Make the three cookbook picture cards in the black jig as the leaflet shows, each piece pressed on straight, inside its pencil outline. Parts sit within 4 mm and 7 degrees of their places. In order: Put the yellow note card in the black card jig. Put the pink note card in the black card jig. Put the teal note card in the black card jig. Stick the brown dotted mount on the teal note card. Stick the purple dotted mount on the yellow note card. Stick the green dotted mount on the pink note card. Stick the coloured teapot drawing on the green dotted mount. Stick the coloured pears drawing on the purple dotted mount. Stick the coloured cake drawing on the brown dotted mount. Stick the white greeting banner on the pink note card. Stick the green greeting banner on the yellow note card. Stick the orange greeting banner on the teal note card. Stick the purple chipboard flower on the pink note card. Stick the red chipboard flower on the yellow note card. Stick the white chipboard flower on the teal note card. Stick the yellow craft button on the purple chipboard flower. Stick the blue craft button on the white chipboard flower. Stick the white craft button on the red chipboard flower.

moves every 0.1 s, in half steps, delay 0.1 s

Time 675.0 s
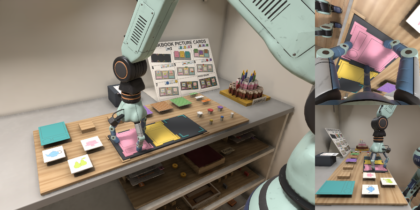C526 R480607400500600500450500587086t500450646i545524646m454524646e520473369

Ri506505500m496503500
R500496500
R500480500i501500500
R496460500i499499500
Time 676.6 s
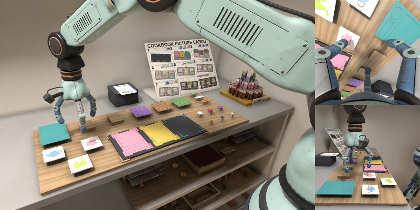C526 R433593408501600500451501587102t500441646i551530646m449530647e502496368

R471516506
R490506503
R498500501
hold
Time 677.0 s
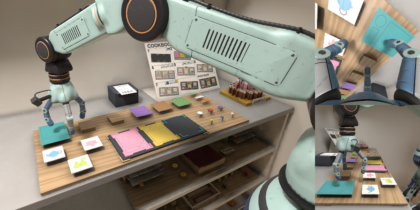C526 R425596409500600500450500587102t500441646i551530646m449530647e497507369

hold
hold
B505505500
B514513500
B521521501
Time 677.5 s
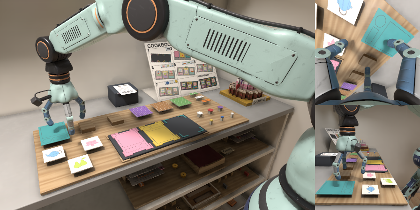C526 R424596409499600500450500587102t500441646i551530646m449530647e494507369

B522523501
B519520500
B511510500
hold
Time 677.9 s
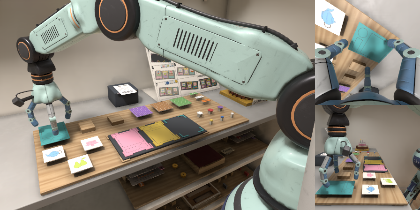C526 R411597409500600500450500587102t500441646i551530646m449530647e484507369

hold
hold
hold
hold
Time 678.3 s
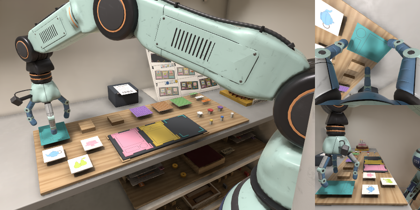C526 R411596409500600500450500587102t500441646i551530646m449530647e483507369

hold
hold
hold
R500502500t500498500i501501500m499500500
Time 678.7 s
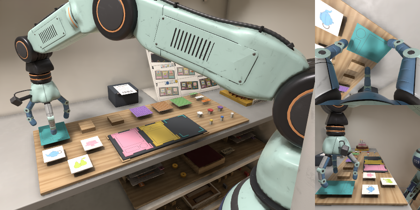C526 R410596409500600500450500587102t500441646i551530646m449530647e483507369

R500516500t500495500i504502500m496502500
R500530500
R500534500
R500530500
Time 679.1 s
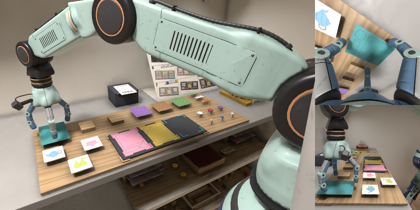C526 R410601409500600500450500587110t500437647i554531647m446531647e482509369

R500524500
R500518500
hold
R500502500
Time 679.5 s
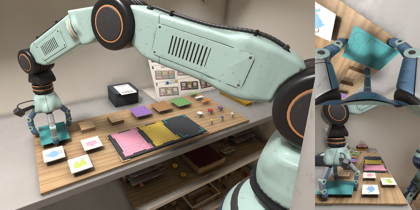C526 R410606409500600500450500587110t500436647i555531647m445532647e482512370

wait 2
Rt500508500i495497500m504498500
hold
Ri495497500m504498500
Rt500501500i495497500m504497500
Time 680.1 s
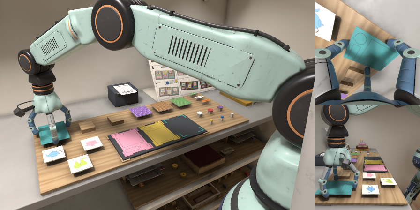C526 R410606409500600500450500587098t500444647i549528646m449529647e482512370

Ri495497500m504497500
Rt500501500i499500500m501500500
Rt500503500
Rm500501500
Rt500499500i498499500m502499500
Rt500503500i492495500m508495500
Rt500504500i491495500m509495500
Rt500506500i491495500m509495500
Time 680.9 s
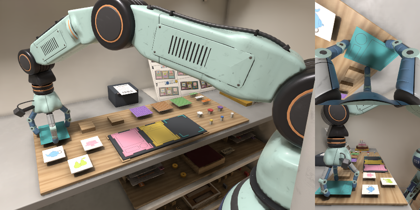C526 R410605409500600500450500587093t500445647i547527646m451527646e482512370

Rt500506500i492496500m508496500
Rt500506500i492496500m508496500
Rt500506500i490495500m510495500
Ri489495499m511495499
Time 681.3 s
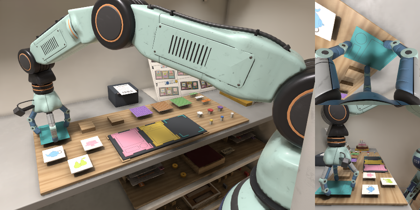C526 R410605409500600500450500587085t500451647i545525647m454525647e482512370

Rt500505500i488494499m512494499
Ri487494499m514494499
Rt500506499i485493498m515493498
R502502499
R502498499
R502486499
R504466500
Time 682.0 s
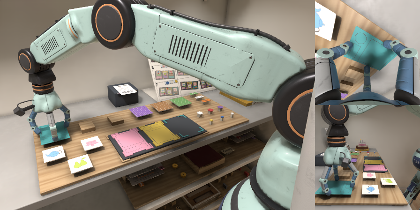C526 R410605409500600500450500587084t500452646i545524647m454525646e482512370

R525458504t500507499
R559460509
R586472512
R599486514
